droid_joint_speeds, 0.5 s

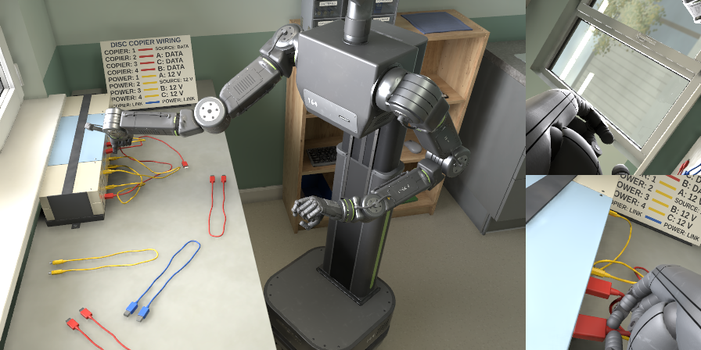R joints 56 5 63 50 -82 -74 99, 518 -566 884, 22 -17 -96, -70 -71 -4, 0, tips 10 32 91, 16 45 92, 5 37 56, -8 35 49, -18 34 45. L joints -44 7 -5 128 -54 23 42, 334 106 934, 83 -27 -49, -37 40 -84, 13, tips 14 -22 91, 14 -57 91, 5 -37 62, -9 -34 56, -18 -33 50. Torso joints 785. Base. Camera 987 719 1783, -52 -59 -62, -76 65 1

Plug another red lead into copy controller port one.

[-0.01, -0.01, 0.00, 0.02, 0.00, 0.00, -0.01, 1.00, -0.001, 0.005, -0.004, 0.001, -0.004, -0.004, 0.000, 0.000, -0.002, 0.000, 0.000, 0.000, -0.001, 0.002, -0.002, 0.00, 0.00, 0.00, 0.00, 0.00, 0.00, 0.00, 0.84, 0.000, 0.000, 0.000, 0.000, 0.000, 0.000, 0.000, 0.000, 0.000, 0.000, 0.000, 0.000, 0.000, 0.000, 0.000, 0.000, 0.000, 0.000, 0.000]
